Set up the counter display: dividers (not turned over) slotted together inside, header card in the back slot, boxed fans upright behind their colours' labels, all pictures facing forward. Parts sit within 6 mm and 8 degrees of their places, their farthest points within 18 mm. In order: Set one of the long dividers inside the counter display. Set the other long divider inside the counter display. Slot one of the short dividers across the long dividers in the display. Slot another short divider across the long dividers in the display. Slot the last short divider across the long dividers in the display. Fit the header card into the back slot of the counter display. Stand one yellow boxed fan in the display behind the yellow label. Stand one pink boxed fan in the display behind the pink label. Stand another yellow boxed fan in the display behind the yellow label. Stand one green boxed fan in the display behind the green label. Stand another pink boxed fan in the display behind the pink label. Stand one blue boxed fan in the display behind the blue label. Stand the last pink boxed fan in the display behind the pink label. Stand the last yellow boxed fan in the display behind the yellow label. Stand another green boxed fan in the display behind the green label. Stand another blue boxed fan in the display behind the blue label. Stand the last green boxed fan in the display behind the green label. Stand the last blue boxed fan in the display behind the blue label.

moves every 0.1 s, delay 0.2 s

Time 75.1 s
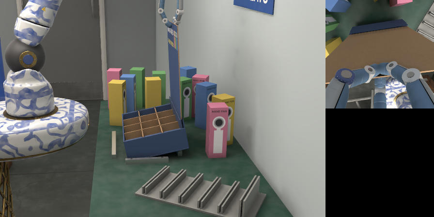C518 R508537595496600495447494415000t500494645i506501645m493505646e435481568

R500504500499499502500
R500504500499500503500
R500505500499500503500
R501506500
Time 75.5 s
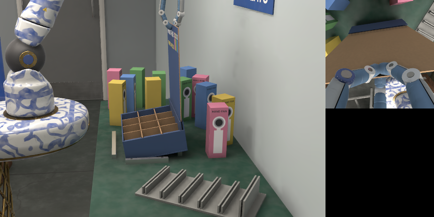C518 R508539595494600494448492415000t500494645i506501645m493505646e436481568

R500504500
R499502499
R499502499
hold
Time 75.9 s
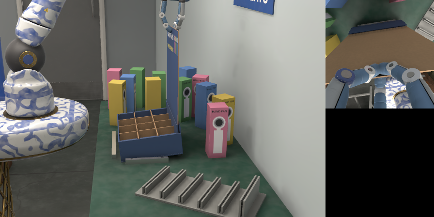C518 R508541595491599493448490415000t500494645i506501645m493505646e438482569

hold
R500499500
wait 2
R499500500
R498502500
R498503500
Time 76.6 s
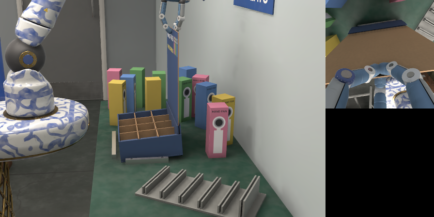C518 R508542595491599494448490415000t500494645i506501645m493505646e438482569

R499505500
R500507499
R501510499
R501512500
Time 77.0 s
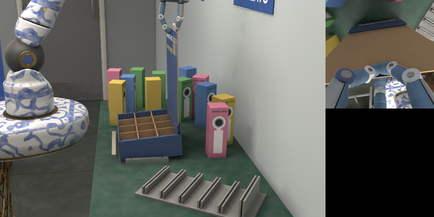C518 R507542595491599494448490415000t500494645i506501645m493505646e437482569

R500513500
R500510500
hold
hold
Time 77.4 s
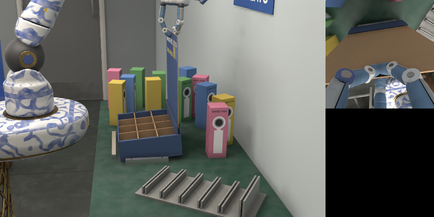C518 R507545595491599494448490415000t500494645i506501645m493505646e437482569

R501495500
R500485500
R500478500m528482476
R499478500
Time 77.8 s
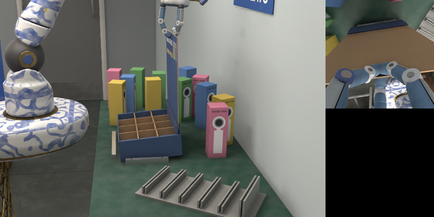C518 R507545595491599494448490415000t500494645i506501645m493505646e437482569

R500486500
hold
hold
hold
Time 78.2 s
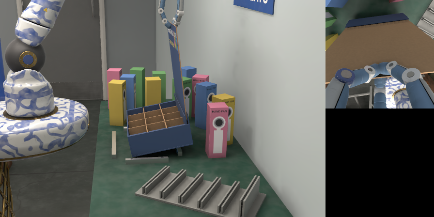C518 R507537595491599494448490415000t500494645i507501645m492505646e437482569

hold
hold
hold
hold
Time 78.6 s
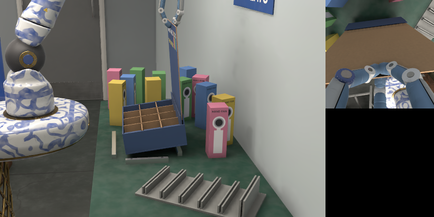C518 R507537595491599494448490415000t500494645i506501645m492505646e437482569

hold
hold
hold
hold
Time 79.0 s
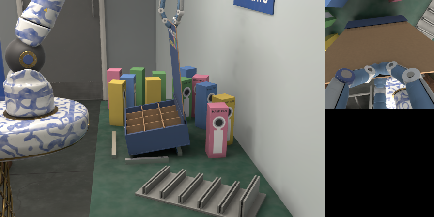C518 R508537595491599494448490415000t500494645i506501645m492505646e437482569

R500501500499499502500
R500503501499498503500
R501504502499498503500
R501504501499498503500
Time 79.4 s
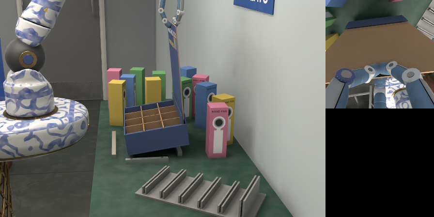C518 R507538595490599493449489415000t500494645i507501645m492505646e438482569

R501504501498498504500
R501505502498498504500
R501505502499498503500
R500503500
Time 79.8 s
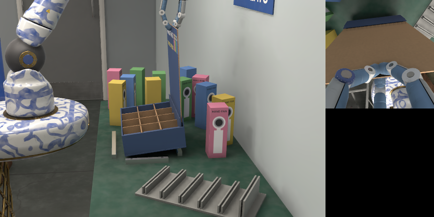C518 R508540595486599491452485413000t500494645i506501645m492505646e441485571

R499502499
R499502500
R500501500
hold
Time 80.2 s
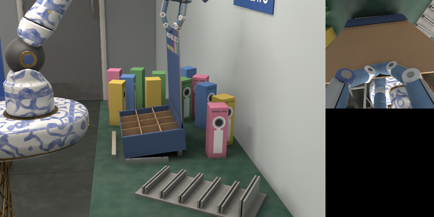C518 R508542596484598490454483413000t500494645i507501645m492505646e443486571

hold
hold
R497500499
R494500499
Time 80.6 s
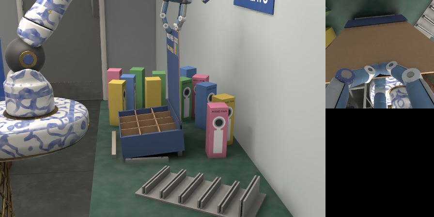C518 R508542596484598490454483413000t500494645i506501645m492505646e443486571

R495501499
R498502500
R500505500
R500507500
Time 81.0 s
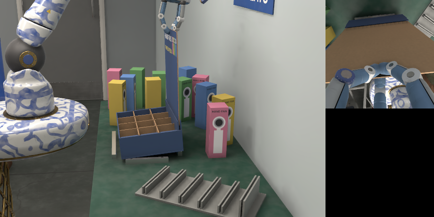C518 R506543596484598490454483413000t500494645i507501645m492505646e441485571

R500508499
R500508499
R500505500
hold
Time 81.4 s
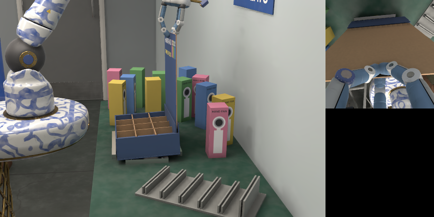C518 R506546596484598490454483413000t500494645i506501645m492505646e441485571

hold
hold
R500493500
R500486500
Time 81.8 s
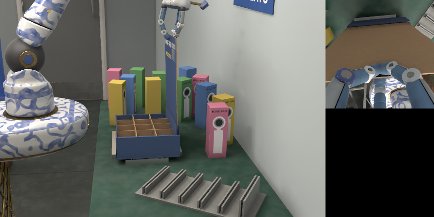C518 R507547596484598490454483413000t500494645i506501645m492505646e441485571

R499482500
R499482499
R500483500
R501485500
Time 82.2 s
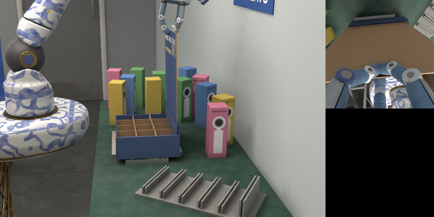C518 R506542596484598490454483413000t500494645i506501645m492505646e441485571

R500491500
hold
R500499500
hold
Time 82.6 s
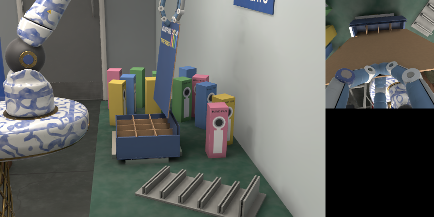C518 R506537596484598490454483413000t500494645i506501645m493505646e442485571

hold
R500502499500501498500
R501504498501502496500
R501505498501503495500
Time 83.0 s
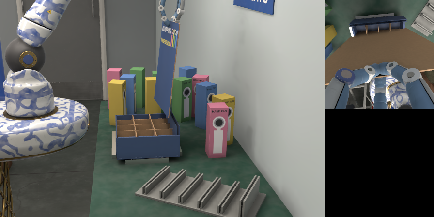C518 R507536596484598490454483413000t500494645i506501645m493505646e442485571

R501505498501503495500
R502506499501503494500
R502507498502503494500
R501505498502502496500
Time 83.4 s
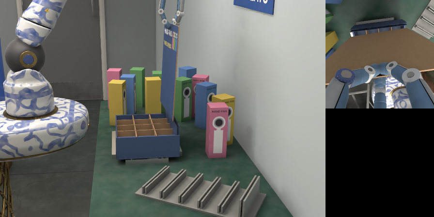C518 R507539595490599491450487414000t500494645i506501645m493505646e438483570

R500504499
R500503501
R500502501
R500501500
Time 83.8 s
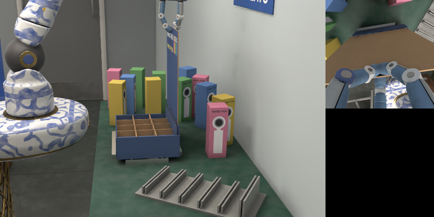C518 R508541594495600494447492416000t500494645i506501645m493505646e435481568

hold
hold
R499500500
R498501501
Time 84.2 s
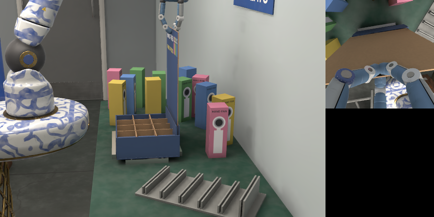C518 R508542595495600494447492416000t500494645i506501645m493505646e435481568

R499503501
R500504500
R500506500
R500508500
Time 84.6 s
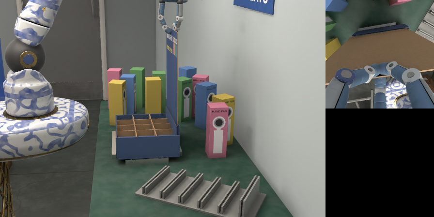C518 R507543595495600494447492416000t500494645i506501645m493505646e435481568

R500510500
R501511500
Ri472487477
R500505500
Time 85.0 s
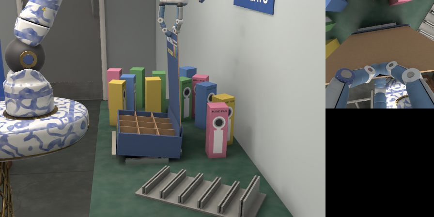C518 R507545595495600494447492416000t500494645i506501645m493505646e435481568

hold
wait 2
R501504501
R501503501
hold
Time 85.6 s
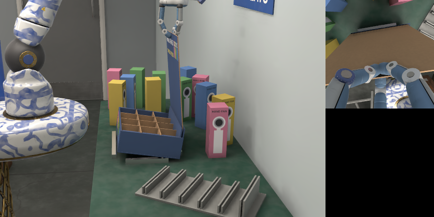C518 R507546595496600494447492416000t500494645i507501645m493505646e435481568

R500502500
hold
R500501500
hold
R500501500
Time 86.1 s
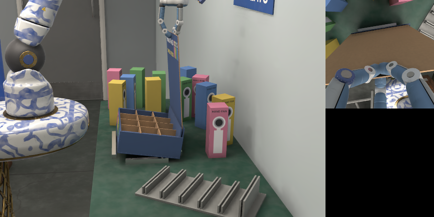C518 R508545595495600494447492416000t500494645i506501645m493505646e435481568

R501500500
hold
R500500499
R500498499
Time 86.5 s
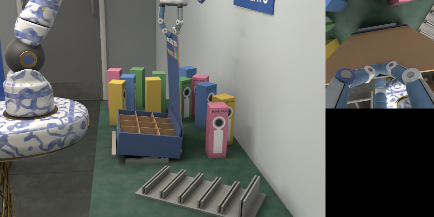C518 R508545595495600494447492416000t500494645i506501645m493505646e435481568

R500497500
R500496500
R500494500
R500492500
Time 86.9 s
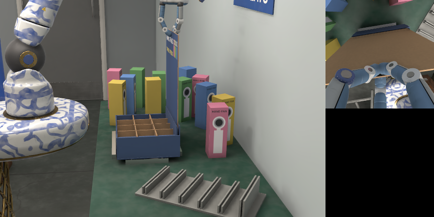C518 R508544595495600494447492416000t500494645i506501645m493505646e435481568

R500493500
hold
hold
hold
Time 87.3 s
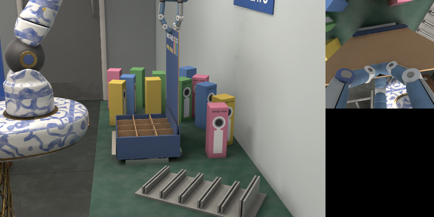C518 R508542595495600494447492416000t500494645i506501645m493505646e435481568

R500489499
R500478496500501500500
R501473483500504499500
R503475467500508499500
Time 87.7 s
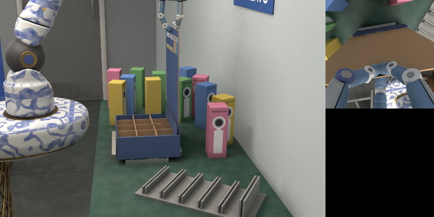C518 R508540595495600494447492416000t500494645i506501645m493505646e435481568

R503484454500511499500
R504494447501512499500
R504501445501512500500
R504505445501512500500
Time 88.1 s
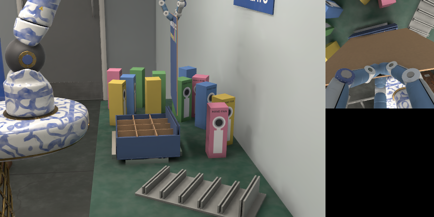C518 R509530582496600494438493422000t500494645i506501645m493505646e433479564

R503508446500512499500
R502510446500512499500
R501512446500512500500
R501514447500511500500
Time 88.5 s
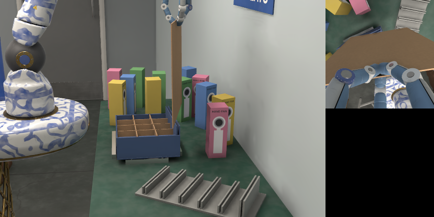C518 R510532559496600497425495434000t500494645i506501645m493505646e432478558

R499518448500510500500
R497520450501509500500
R495523451501508501500
R494526453500507501500
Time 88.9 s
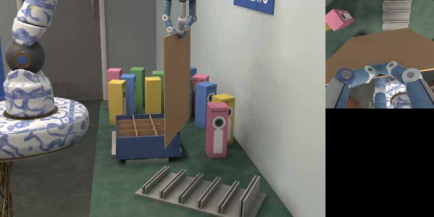C518 R511538535496600499415496448000t500494645i506501645m493505646e433478552

R494531459500506500500
R495532466500505500500e508505486
R497528479
R499522491499501500500
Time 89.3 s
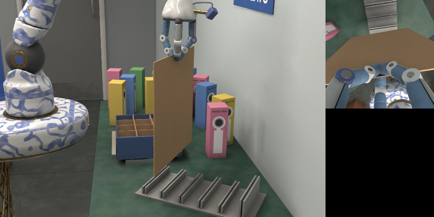C518 R508550515494600501410495457000t500494645i506501645m493505646e437480547

R500512499
hold
hold
hold
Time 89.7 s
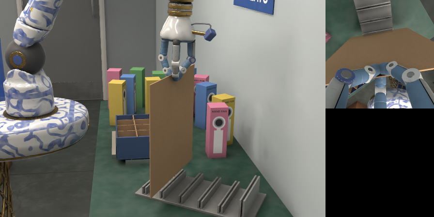C518 R508560510494600501409495460000t500494645i506501645m493505646e439482544

hold
hold
R500502500
R500505500
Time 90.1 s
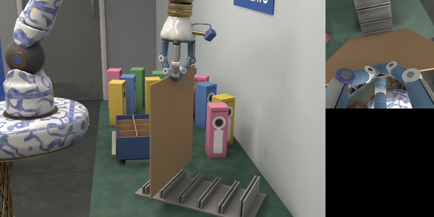C518 R508560510494600501409495460000t500494645i506501645m493505646e439482544

R500505500
R500504500
R500503500
R500503500
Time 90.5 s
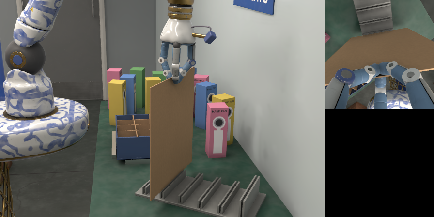C518 R508562510494600501409495460000t500494645i506501645m493505646e439482544

R500503500
R500503500
hold
hold
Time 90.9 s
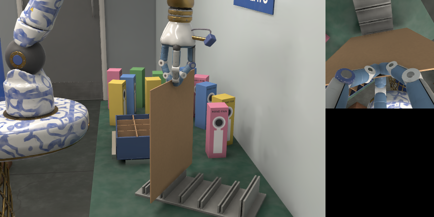C518 R508563510494600501409495460000t500494645i506501645m493505646e440482544

hold
R501503499
R502506499
R503507498
R504506498
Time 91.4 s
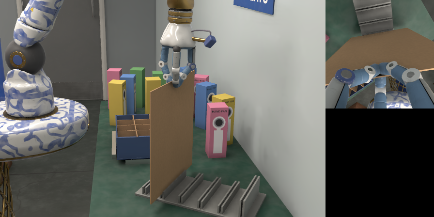C518 R508564509494600501409495460000t500494645i506501645m493505646e440482544

R504505498
R504503498
hold
hold
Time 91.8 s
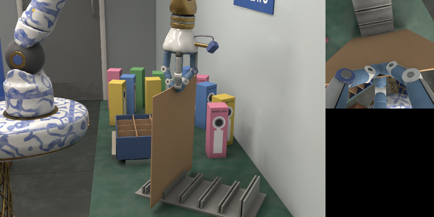C518 R509567509494600501409495460000t500494645i506501645m493505646e442484544

hold
Rt500511494i485493490m515490490
Rt500499500i499500500m501500500
Ri501500500m499500500
Rt500499500i501501500m499500500
Rt500499499i501501499m499500499
Rt500498499i501502499m498500499
Rt500494500i506505500m494502499
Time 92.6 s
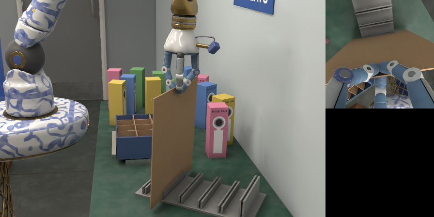C518 R510567508494600501409495460003t500491646i509502646m491507647e443484543

Rt500493501i506506501m492503500
Ri505505501m495502501
Rt500497501m498500501
hold
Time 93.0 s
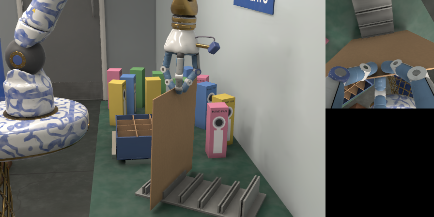C518 R510568508494600501409495460014t500486646i513506646m486509646e443484543

hold
R500489500t500494500i505503500m496503500
R499478502500498500500t500493500i506504500m494504500
R494474509501491500500t500494500m495503500
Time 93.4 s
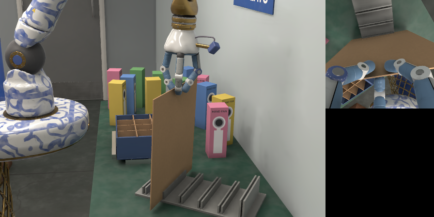C518 R510567508494600501409495460019t500483647i516508647m484509647e443484543

R489478516501482499500
R486492522501475499500
R484506526502471499500
R485514526502470500500
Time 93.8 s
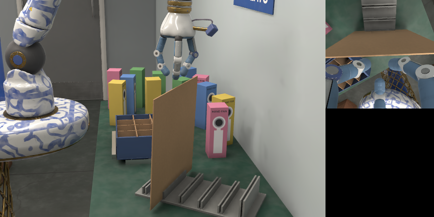C518 R507557513495600500418496443032t500476647i521512647m479512647e437481545

R487517525501469500500
R490520524501469499500
R492523523502469499500
R494524521502470499500
